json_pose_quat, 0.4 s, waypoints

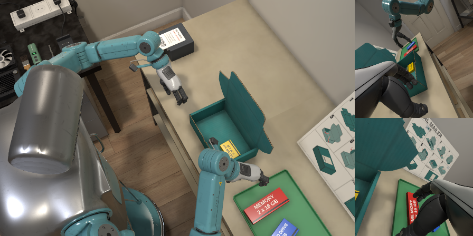R 522 -203 111, -1 -2 -100, 88 -48 0, 88, tips 15 -5 125, 21 98 125, 4 98 126. L 459 186 114, 3 -10 -99, -28 95 -11, 48, tips 15 -16 124, 21 -78 125, 4 -78 125. Base. Camera 232 -436 1209, 16 43 -89, 89 -44 -6
{"right": {"position": [0.522, -0.203, 0.111], "rotation": [0.008, 0.860, 0.509, -0.010], "gripper": 0.088, "thumb": [0.015, -0.005, 0.125], "index": [0.021, 0.098, 0.125], "middle": [0.004, 0.098, 0.126]}, "left": {"position": [0.459, 0.186, 0.114], "rotation": [0.008, -0.141, 0.989, -0.053], "gripper": 0.048, "thumb": [0.015, -0.016, 0.124], "index": [0.021, -0.078, 0.125], "middle": [0.004, -0.078, 0.125]}, "base": [0.000, 0.000, 0.000]}

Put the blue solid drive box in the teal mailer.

{"right": {"position": [0.531, -0.297, 0.121], "rotation": [-0.008, 0.925, 0.380, 0.029], "middle": [0.004, 0.099, 0.126]}, "left": {"position": [0.458, 0.186, 0.114], "rotation": [0.005, -0.138, 0.989, -0.053], "gripper": 0.047, "thumb": [0.015, -0.017, 0.124], "index": [0.020, -0.079, 0.126], "middle": [0.004, -0.079, 0.126]}}
